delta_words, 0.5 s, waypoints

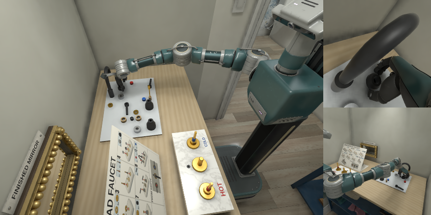R -276 692 823, 0 100 0, -44 0 90, 51, tips 15 14 125, 24 79 126, 7 80 125, -10 40 66, -21 39 59. Base. Camera 717, -2 74 68, 100 2 0

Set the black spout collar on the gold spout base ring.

R right 2 near 2 open 1t500500500r500500500l500500500 B500500500
